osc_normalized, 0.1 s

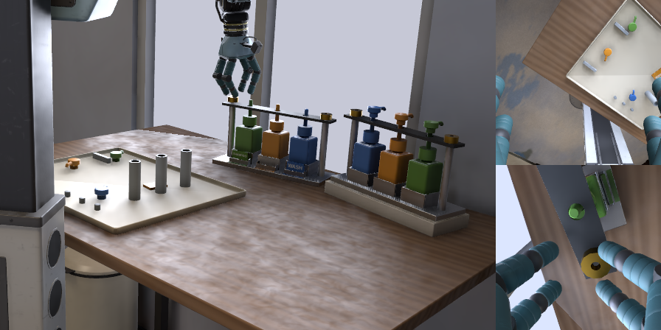R 613 -310 181, 7 -9 -99, -68 73 -11, 30, tips 19 -23 131, 19 23 131, -19 23 131, -19 -23 131. L 472 145 452, 0 0 -100, 0 -100 0, 112, tips 19 66 131, 19 -66 131, -19 -66 131, -19 66 131. Base. Camera -1075 -464 478, 96 7 -28, 9 -99 6

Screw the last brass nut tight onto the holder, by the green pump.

[-0.001, 0.002, -0.003, -0.010, 0.028, 0.317, 0.46, 0.000, 0.000, 0.000, 0.000, 0.000, 0.000, 0.000, 0.000, 0.000, 0.000, 0.000, 0.000, 0.000, 0.000, 0.000, 0.000, 0.000, 0.000, -1.00, 0.000, 0.000, 0.000, 0.000, 0.000, 0.000, 0.000, 0.000, 0.000, 0.000, 0.000, 0.000, 0.000, 0.000, 0.000]
